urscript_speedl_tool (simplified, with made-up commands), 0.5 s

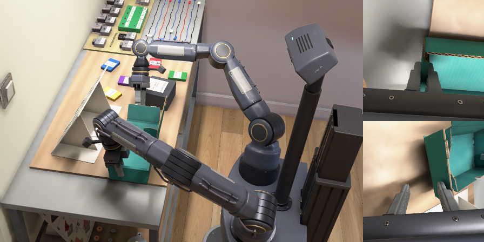R -93 1238 1462, 2 79 -62, -23 -60 -77, 48. L -140 1272 1149, 18 98 -5, 14 2 99, 8. Base. Camera 1330, 4 67 75, 100 -6 0

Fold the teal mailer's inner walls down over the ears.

right: speedl(in_tool([-0.005, 0.101, 0.088, -0.01, 0.00, -0.23]), a=5)
right: rq_move(144)
left: speedl(in_tool([0.000, 0.000, 0.000, 0.00, 0.00, 0.00]), a=5)
left: rq_move(255)
set_base([0.000, 0.000, 0.000])
